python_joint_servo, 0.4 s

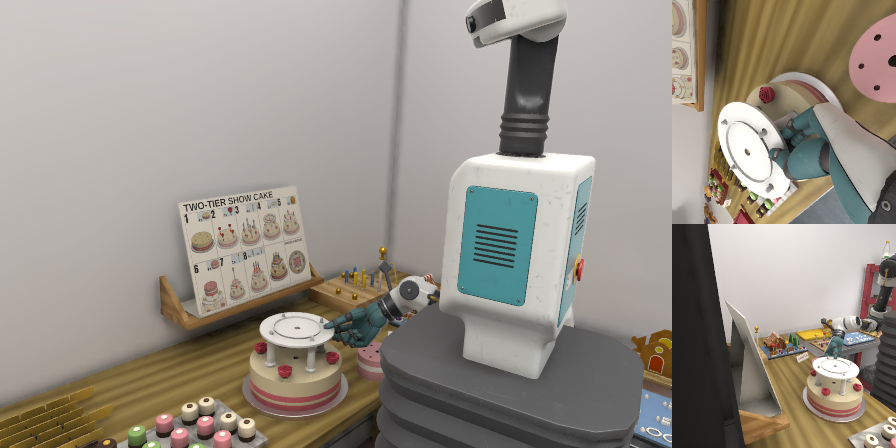R joints -17 14 125 38 -57 111, 421 -179 152, 55 83 -9, 39 -36 -85, 0, tips 24 42 123, 24 56 125, 6 48 123, -10 42 56, -22 42 51. Torso joints 444. Base. Camera -173 740 691, 52 -82 -25, -84 -55 4
arm.servo_j([-0.300, 0.249, 2.173, 0.658, -0.998, 1.937])
arm.gripper.move(0.000)
arm.move_thumb(0.024, 0.042, 0.123)
arm.move_index(0.024, 0.056, 0.125)
arm.move_middle(0.006, 0.048, 0.123)
arm.move_ring(-0.010, 0.042, 0.056)
arm.move_little(-0.022, 0.042, 0.051)
torso.move(0.444)
base.move(0.000, 0.000, 0.000)

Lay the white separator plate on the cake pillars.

arm.servo_j([-0.289, 0.242, 2.182, 0.637, -1.051, 1.962])
arm.gripper.move(0.005)
arm.move_thumb(0.023, 0.034, 0.123)
arm.move_index(0.024, 0.064, 0.126)
arm.move_middle(0.006, 0.057, 0.124)
arm.move_ring(-0.010, 0.042, 0.057)
arm.move_little(-0.021, 0.041, 0.051)
